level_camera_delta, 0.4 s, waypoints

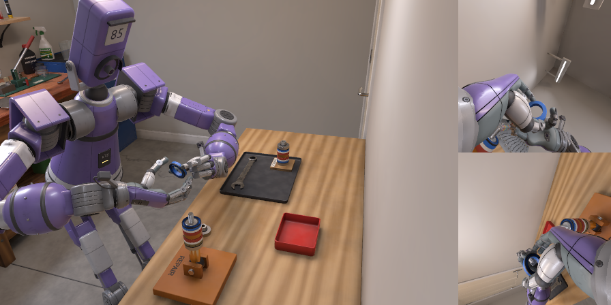R -155 470 828, 54 -26 80, 74 60 -30, 64, tips 15 7 125, 21 86 125, 4 87 126, -12 86 122. L -147 470 844, -74 -19 -65, -64 50 58, 28, tips 15 -17 125, 15 -75 126, 7 -44 63, -10 -43 56. Base. Camera 775, -2 45 89, 100 4 0

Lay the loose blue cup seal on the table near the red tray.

R492504488500500500502t500498500i500501500m500501500r500501500 L508497511500500500485t501490499i501511499m500500500r500501501 B500500500
